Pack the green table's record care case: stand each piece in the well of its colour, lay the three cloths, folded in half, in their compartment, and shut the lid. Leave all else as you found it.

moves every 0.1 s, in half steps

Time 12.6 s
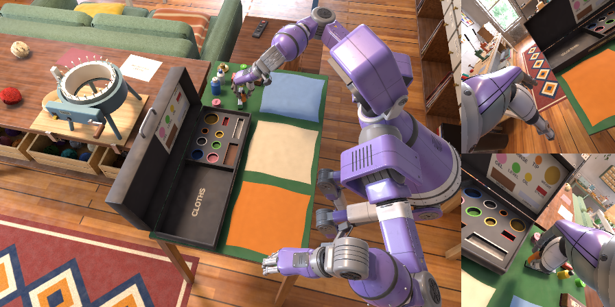C557 R501748477500600500403500523015t515532624i524560625m507563625r490542557e579704528 L530723305500600500598500482096t515512623i521394624m504394625r487393622e606725289

R424500445500500500500r500501499
R424500445t501509497i499495498m499495498
R424500445t501510497
R423500447t501511497m500494498e435492434
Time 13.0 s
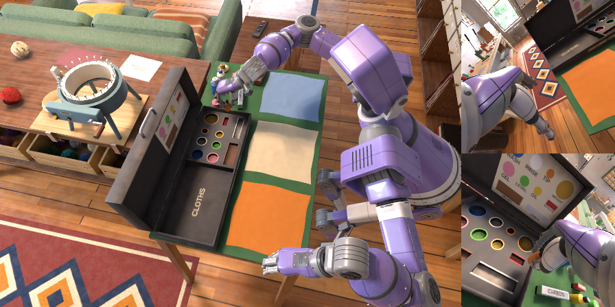C557 R485748466501600500403501523014t515532624i524559625m506563625r490543556e562703516 L530723305500600500598500482096t515512623i521394624m504394625r487393622e606725289

R424500445
R422500444
R427502446
R433504453
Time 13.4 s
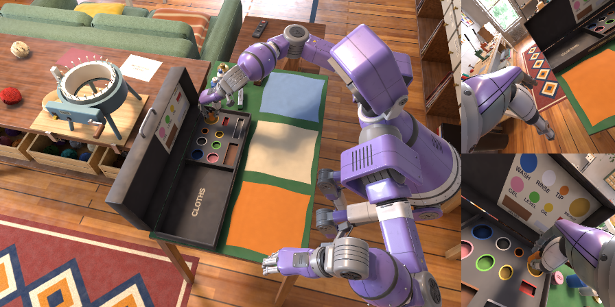C557 R469748454501600500403501523014t515532624i524559625m507563625r490543556e550703501 L530723305500600500598500482096t515512623i521394624m504394625r487393622e606725289

R448518464
R465532476
R481540487
R493538497t500507498i499497499m499496498
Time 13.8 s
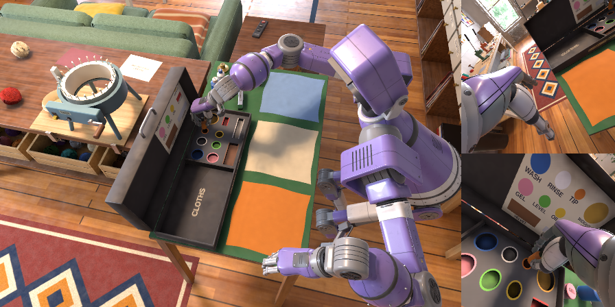C557 R463755450501600500403501523014t515532624i524559625m507563625r490543556e545706492 L530723305500600500598500482096t515512623i521394624m504394625r487393622e606725289

R500532500
R502524501
R500512500m500496499
hold
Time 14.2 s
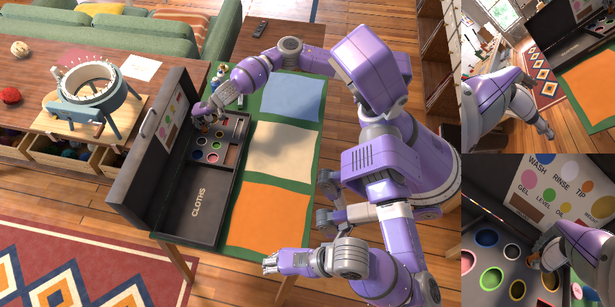C557 R463759450500600500403500523015t515531624i523560625m506563625r490543556e545708492 L530723305500600500598500482096t515512623i521394624m504394625r487393622e606725289

R500500500
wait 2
R501502503
R501504503
R500506500
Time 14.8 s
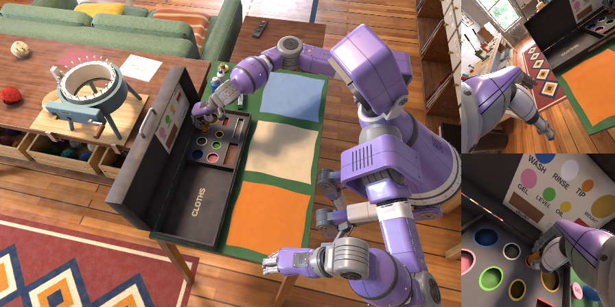C557 R463759450500600500403500523015t515532624i523560625m506563625r490543556e545709493 L530723305500600500598500482096t515512623i521394624m504394625r487393622e606725289

R500508500
R500510500
R500510500
R500510500
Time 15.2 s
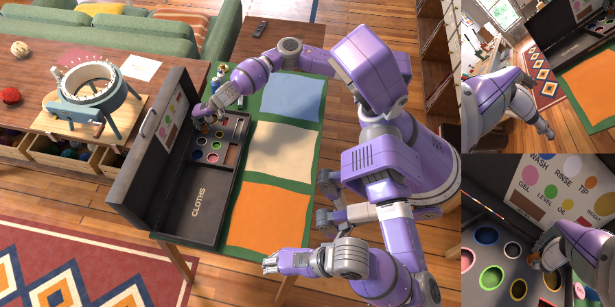C557 R463761450500600500403500523015t515532624i523560625m506563625r490543556e545710492 L530723305500600500598500482096t515512623i521394624m504394625r487393622e606725289

R500508500
R500508500
R500508500
R500510500
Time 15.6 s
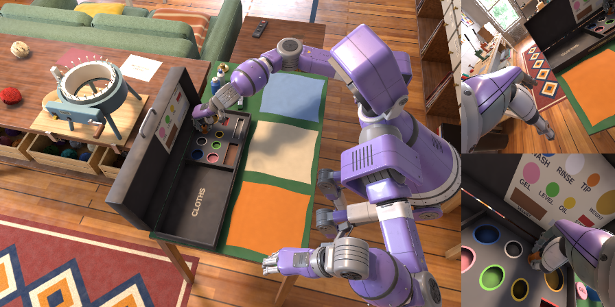C557 R463763450500600500403500523015t515531624i523560625m506562625r490543556e545710492 L530723305500600500598500482096t515512623i521394624m504394625r487393622e606725289

R500500500t500509498i500496499m500496498
Rt500510497m500496498
hold
hold
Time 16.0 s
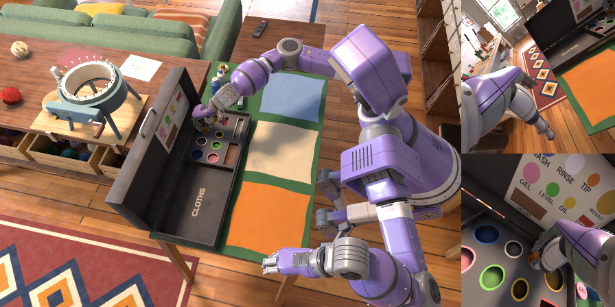C557 R463763450500600500403500523014t515532624i524559625m506562625r490543556e545710492 L530723305500600500598500482096t515512623i521394624m504394625r487393622e606725289

hold
hold
Rt500508498
Rt500504499i500498499m500498499
Rt500499500i500501500m500501500
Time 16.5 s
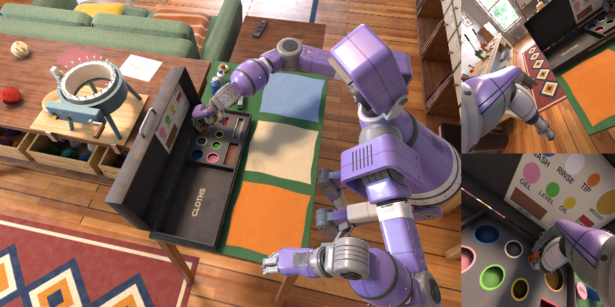C557 R463763450500600500403500523015t515531624i524559625m506563625r490543556e545710492 L530723305500600500598500482096t515512623i521394624m504394625r487393622e606725289

hold
Rt500499500i500502500m500502500
Rt500498500i500503500m500503500
Rt500496500i500504500m500505500
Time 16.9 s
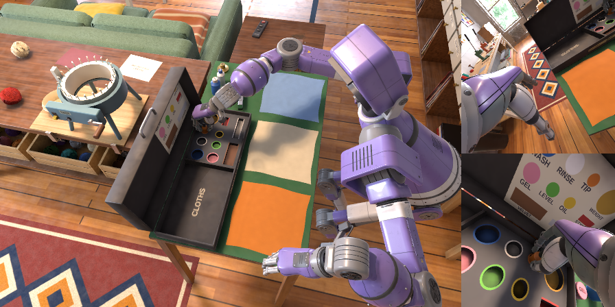C557 R463762450500600500403500523019t514529624i524562625m506564624r490543556e545710492 L530723305500600500598500482096t515512623i521394624m504394625r487393622e606725289

Rt500495500i500507501m500508501r500498504
Ri500506500m500509501r500497506
Rt501498500m500508501r500498508
Rm500507501
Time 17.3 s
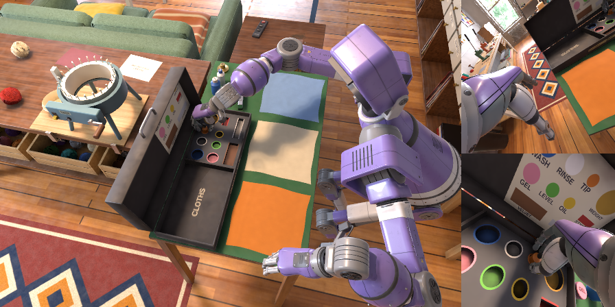C557 R463762450500600500403500523029t515524624i524568625m506569624r490540563e545710492 L530723305500600500598500482096t515512623i521394624m504394625r487393622e606725289

Rm501507502r500500504
Rm501507502
hold
Rm500507502
Rt500498500i500502500m500509502
R497492501i500503500m500511502
R497476501
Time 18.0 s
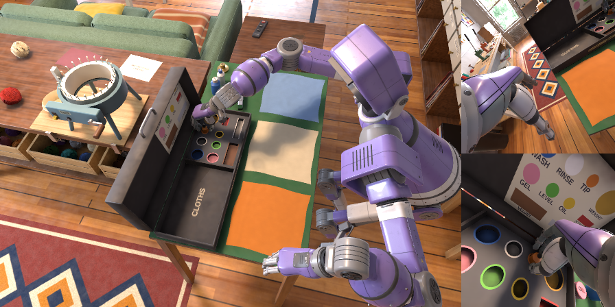C557 R463762450500600500403500523033t515523624i524570625m506571625r490540566e545710493 L530723305500600500598500482096t515512623i521394624m504394625r487393622e606725289

R498454504m500510501
R504436506m500502500
R520440524500496500500m500494499
R540458548500494500500m500491499
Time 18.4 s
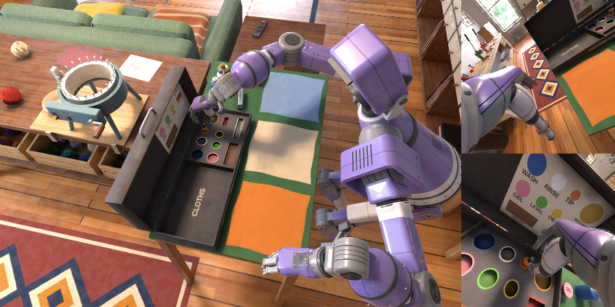C557 R464751452500600500403500522038t515522624i524571625m506579626r490540566e547704495 L530723304500600500598500482096t515512623i521394624m504394625r487393622e606725289

R555480568498494499500
R559492574498492499500
R563498576501492498500
R561502575501492498500
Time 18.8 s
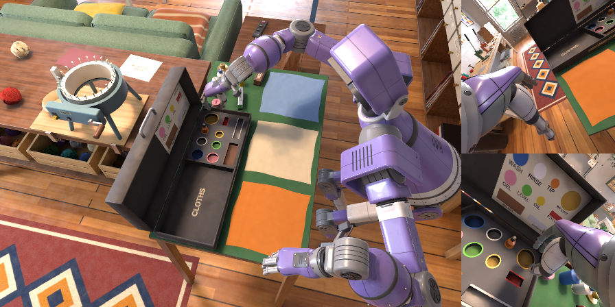C557 R476748467500600500402500517034t515522624i524571625m506572625r490540566e558704512 L530723305500600500598500482096t515512623i521394624m504394625r487393622e606725289

R560502572499492497500
R561502575498492499500
R561500575500492500500
R559500574501492498500
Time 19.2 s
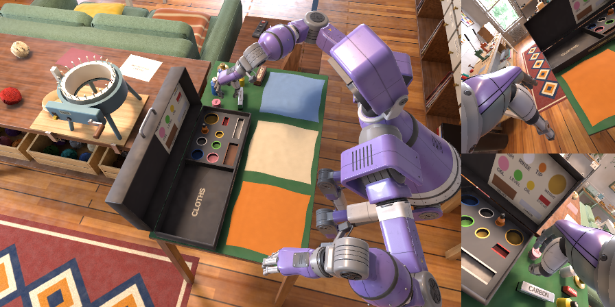C557 R489748482499600500401499512034t515522624i524571625m506572625r490540566e574705526 L530723305500600500598500482096t515512623i521394624m504394625r487393622e606725289

R555508568499494497500
R548520556498494499500
R531534538
R515544520501498498500
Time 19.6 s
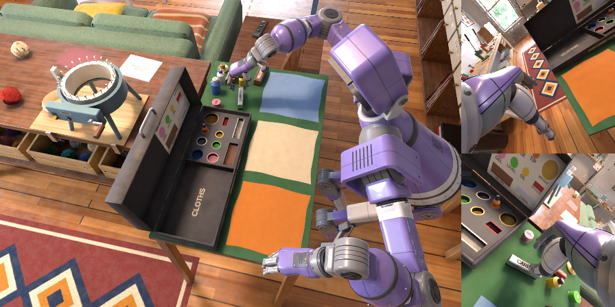C557 R499752494500600499400500507034t515522624i524571625m506572625r490540566e587708533 L530723305500600500598500482096t515512623i521394624m504394625r487393622e606725289

R502544505e502508501
R500534500e500504500
R500518500
R500508500
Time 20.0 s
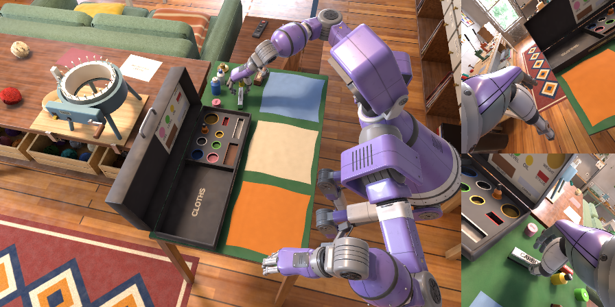C557 R499759495501600500400501507034t515522624i524571625m506572625r490540566e588710533 L530723305500600500598500482096t515512623i521394624m504394625r487393622e606725289

hold
hold
R501510498
R501520498
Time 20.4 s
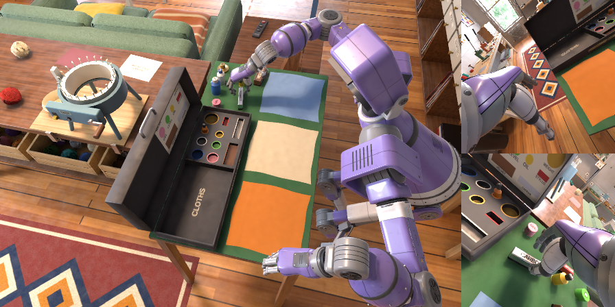C557 R499760495501600500400501507034t515522624i524571625m506572625r490540566e588710533 L530723305500600500598500482096t515512623i521394624m504394625r487393622e606725289

R501528498499500502500
R501528498
R503524499
R502516501502500501500
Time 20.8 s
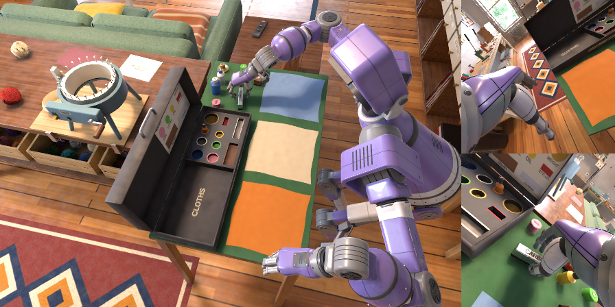C557 R500765494500600499400500507034t515522624i524571625m506572625r490540566e588712533 L530723305500600500598500482096t515512623i521394624m504394625r487393622e606725289

R500508500
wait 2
R500500500
Rt500502500i500498500m500497500
Rt500504500i500496500m500495500
